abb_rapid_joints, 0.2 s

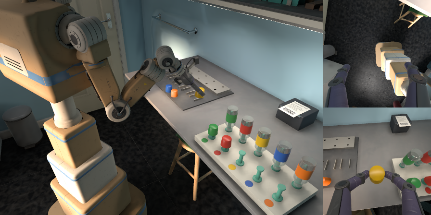R joints 3 3 33 133 15 -97 76, 354 -511 172, 55 -33 -76, -54 -84 -2, 31, tips 0 -25 145, 0 23 146. L joints 104 33 -95 137 -84 10 -77, 272 215 200, 0 0 -100, 0 -100 0, 126, tips 0 75 146, 0 -74 147. Torso joints 651. Base. Camera -397 -902 671, 64 51 -57, 60 -80 -4
T_ROB_R: MoveAbsJ [3.2,2.8,32.8,133.1,14.9,-97.1,76.5], vmax, fine, tool0;
T_ROB_R: g_MoveTo 31.4;
T_ROB_R: Set_thumb [0.0,-24.7,145.5];
T_ROB_R: Set_index [0.0,23.3,146.3];
T_ROB_L: MoveAbsJ [103.6,33.4,-94.7,136.8,-83.6,9.6,-76.5], vmax, fine, tool0;
T_ROB_L: g_MoveTo 126.1;
T_ROB_L: Set_thumb [0.0,74.6,146.0];
T_ROB_L: Set_index [0.0,-74.0,146.6];
Set_torso [651.4];
Set_base [0.0,0.0,0.0];

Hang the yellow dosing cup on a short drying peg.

T_ROB_R: MoveAbsJ [4.8,5.0,40.4,130.6,18.1,-97.4,72.1], vmax, fine, tool0;
T_ROB_R: g_MoveTo 16.7;
T_ROB_R: Set_thumb [0.0,-15.4,142.8];
T_ROB_R: Set_index [0.0,10.5,141.6];
T_ROB_L: MoveAbsJ [103.6,33.4,-94.7,136.8,-83.6,9.7,-76.5], vmax, fine, tool0;
Set_base [-0.3,-0.1,0.0];
